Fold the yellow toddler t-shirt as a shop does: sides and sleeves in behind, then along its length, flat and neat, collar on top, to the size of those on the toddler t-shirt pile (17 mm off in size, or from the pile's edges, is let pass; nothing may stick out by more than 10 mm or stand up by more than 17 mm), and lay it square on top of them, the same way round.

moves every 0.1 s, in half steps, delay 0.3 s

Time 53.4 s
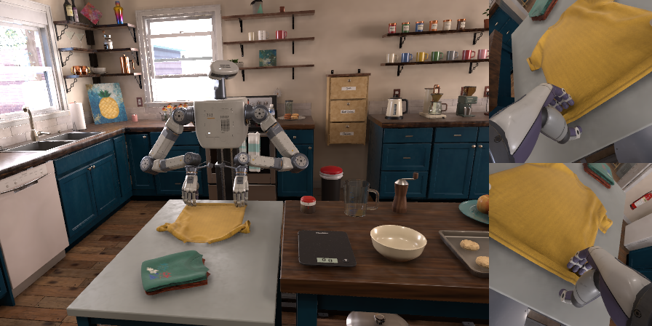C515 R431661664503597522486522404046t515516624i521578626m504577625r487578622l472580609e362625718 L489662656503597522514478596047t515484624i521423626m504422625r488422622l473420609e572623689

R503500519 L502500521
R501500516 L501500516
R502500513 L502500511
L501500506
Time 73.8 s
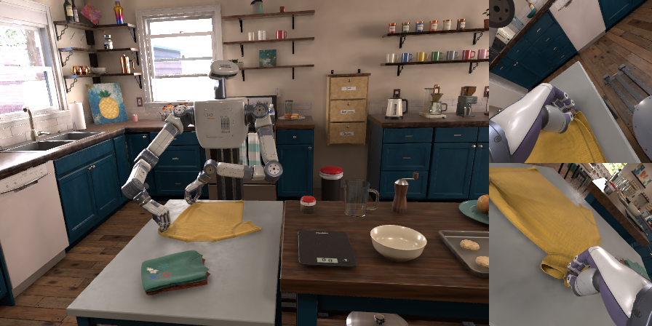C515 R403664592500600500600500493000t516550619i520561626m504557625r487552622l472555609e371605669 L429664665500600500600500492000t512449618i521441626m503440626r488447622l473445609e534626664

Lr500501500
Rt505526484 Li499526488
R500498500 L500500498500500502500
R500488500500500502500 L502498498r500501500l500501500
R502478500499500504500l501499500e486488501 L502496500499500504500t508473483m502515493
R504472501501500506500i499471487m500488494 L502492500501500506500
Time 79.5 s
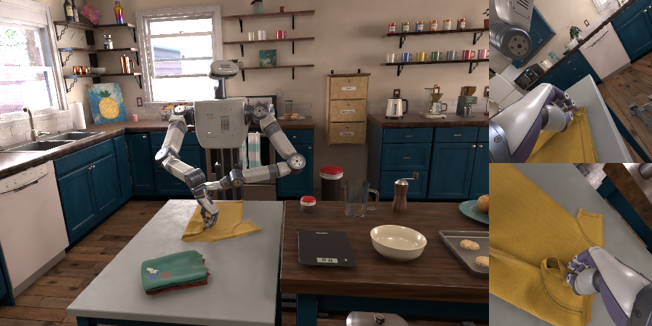C515 R452660589463593502593537495000t516551619i522562626m503555625r487551622l473554609e403599653 L442661664453588502588547495000t513449619i523442626m503440626r487449622l472447609e566619674

hold
R498500500500500498500 L498500500500500498500
R498500500501500496500 L496500501501500494500
R496500499499500492500 L491498503499500492500
R498500500500500490500 L490498500500500490500
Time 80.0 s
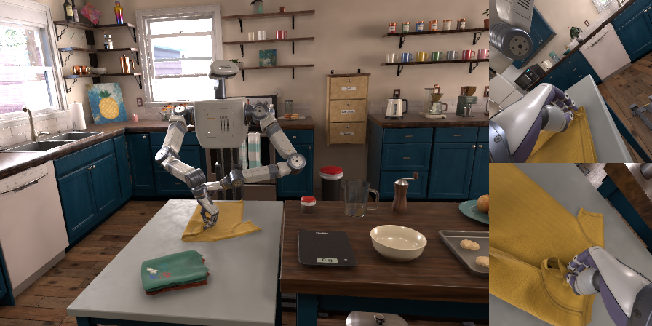C515 R452661590463593502593537495000t516551619i522562626m503555625r487551622l473554609e403600654 L442661664453588502588547495000t513449619i523442626m503440626r487449622l472447609e566619674

R496500499500500488500 L488498500500500488500
R496500499500500488500 L490498500501500486500
R494500499498500487500 L487498502499500486500
R496498501498500487500e479504506 L490500500499500486500
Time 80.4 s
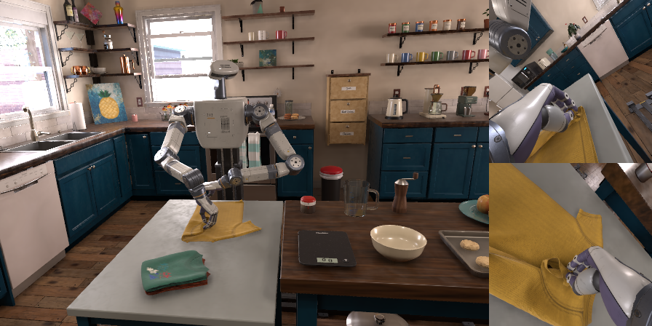C515 R452661590467594502594533495000t516551619i522562626m503555625r487551622l473554609e401601654 L441661665458590502590543495000t513449619i523442626m503440626r487449622l472447609e564621674

R496500501500500488500 L488498500498500487500
R496500499500500488500 L490498498498500487500
R498502500500500490500 L492498501500500490500
R498500500499500494500 L496498499499500492500
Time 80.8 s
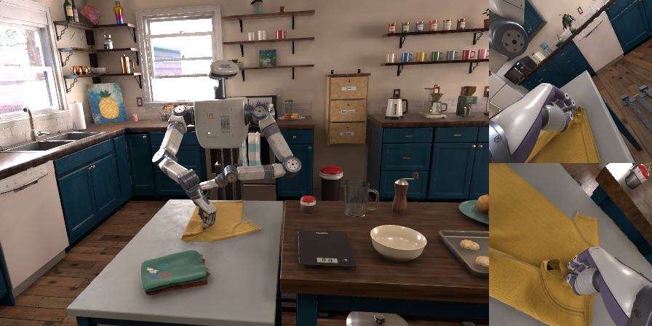C515 R451661589474597501596526495000t516551619i522562626m503555625r487551622l473554609e398602656 L440661665465594502594535495000t513449619i523442626m503440626r487449622l472447609e559623674

R498500500501500496500
L498500500
R500500500
hold
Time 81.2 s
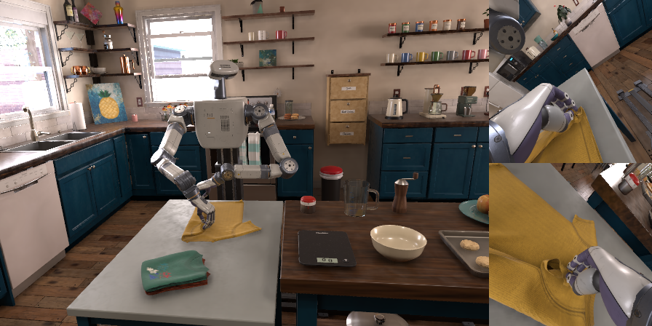C515 R451661589481598501598519495000t516551619i522562626m503555625r487551622l473554609e396603657 L438661665473596501596527495000t513449619i523442626m503440626r487449622l472447609e555624672

hold
hold
R500500500498500498500t504523486i498473488m502491495 L500500500501500496500t507476486i496523490m502514494
R500500500499500494500t501508496i499482494m501496498r500504500l499504500 L500498500501500492500t504491496i497513495m501509496r500496500l500496500
R498500500500500490500t499490504i499493498m501502500r500508500l500506500 L498498500500500488500t502510503i498502498m501503498r500493500l500494500
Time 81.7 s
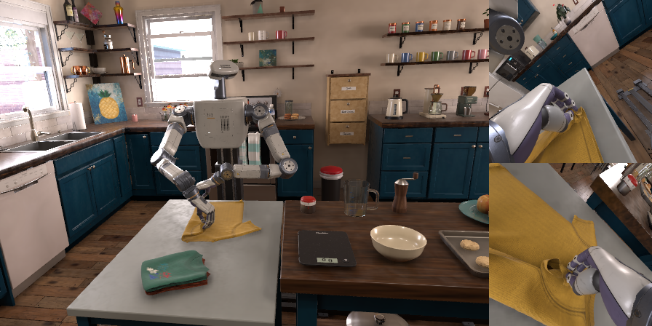C515 R451661589483598501598517495000t516551619i522562626m503555625r487551622l473554609e396603657 L438661665474597501596526495000t513449619i523442626m503440626r487449622l472447609e555624672

R498500500500500488500t498481506i499500499m500507501r500511500l499509500 L498498502499500486500t502519505i498497500m500499499r500492499l500493500
R498498502499500486500t498478505m500508500l500507500 L498498502499500482500t503522505i498495499m501498498r500492500l500493500
R498498502499500484500t499482502i499504499m500507500r500505500l500506500 L498496500500500480500t503519503i498494500m500495499r500493500l500493500
R498498500499500484500t500492500i500504500m500504500r500504500l500505500 L498496500498500479500t501509501i500495500m500495500r500494500l500493500
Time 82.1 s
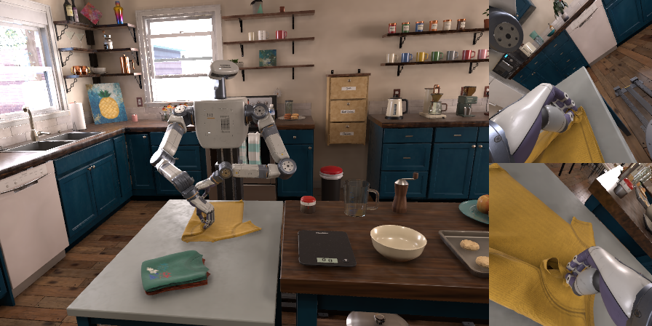C515 R451660589486599501599514495000t517550620i522562627m504556625r487555622l472557609e395604658 L438661665478598501597522495000t513450619i523442626m503440627r487445622l472444609e553625671

R500500500499500482500t500496500i500505500m500504500r500505500l500506500 L498496500498500477500t500504500i500495500m500494500r500494500l500493500
R500500500499500482500 L498496500498500477500
R498498500499500482500t500497500i500505500m500505500r500505500l500506500 L498498500500500478500t499503500i500495500m500495500r500495500l500495500
R498498500499500482500i500504500 L498498502500500478500
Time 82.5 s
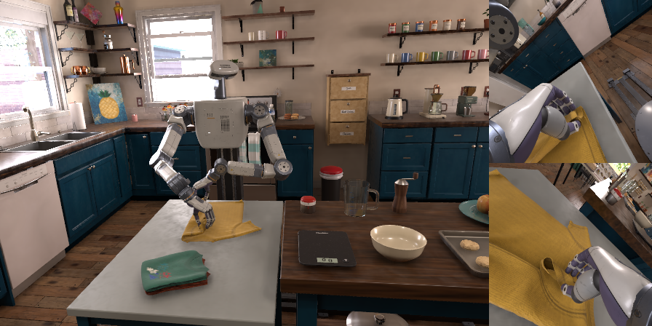C515 R451660589498600500600502495023t515527624i521564625m504565625r487564622l472566609e393606660 L438660665493600500600507495023t516474625i521436625m504436625r487435621l472434609e547625668

R498500502499500484500t500495500i500505500m500505500r500505500l500505500 L498498500500500480500t500505500i500495500m500495500r500495500l500495500
R498500500501500486500 L498498500499500482500
R498498500500500488500t500495500i500505500m500505500r500505500l500505500 L498498500499500484500t500505500i500495500m500495500r500495500l500495500
R502498500500500488500 L498498502499500486500
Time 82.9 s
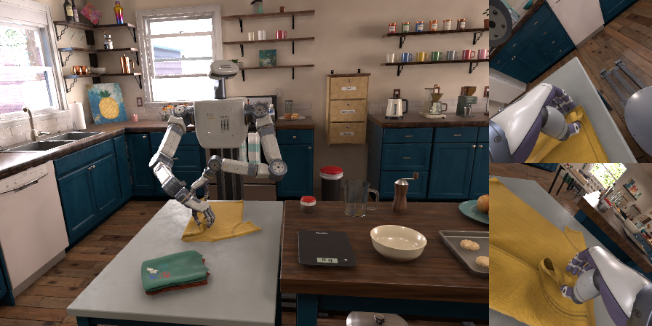C515 R452660590511599499599489495030t515524624i521569625m504570625r487570622l472572609e392608662 L438660665508600500600492495031t515476624i521430625m504430625r487430622l472428609e540624663

R500500500499500492500 L498498500500500490500
R500500500 L500500500499500494500
R500500500500500498500
L500500500500500500500
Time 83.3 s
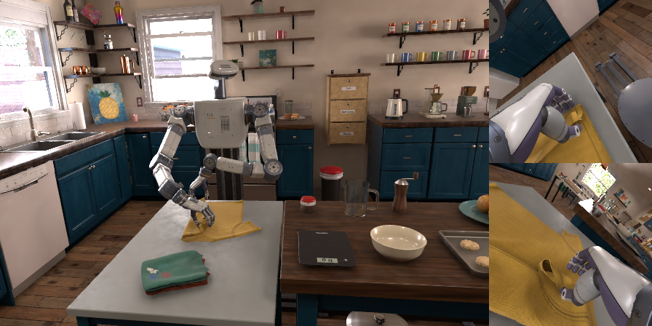C515 R452660589519598499598481495041t514519624i521575625m504575625r487575622l472578609e391610663 L439659665519598499598481495041t515481624i521425625m504425625r487425622l472423609e534623660

hold
hold
hold
R493498503 L502500500
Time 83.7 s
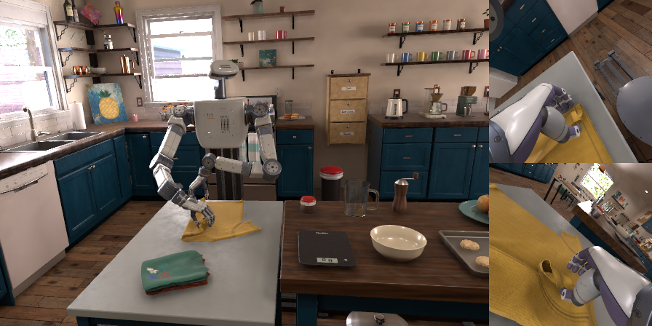C515 R452660589521598499598479495041t514519624i521575625m504575625r487575622l472578609e392610663 L439659665521598499598479495042t515481624i521425625m504425625r487424622l472423609e532623660

R487498506498500498500
R478498508499500496500 L502500498
R476498510 L502502498
R480498511501500496500 L504502499
R486498510 L504502499
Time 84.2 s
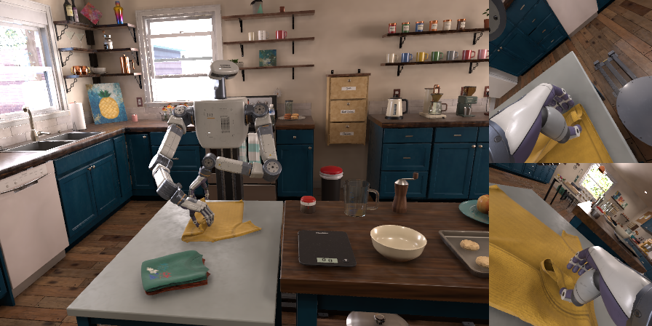C515 R450659590522598499598478495041t514519624i521575625m504575625r487575622l472578609e390610664 L439659665521598499598479495042t515481624i521425625m504425625r487424622l472423609e533623660

R491500506 L506500499
R495504503 L506500499
R500506502 L506500499
R502506502 L506502499
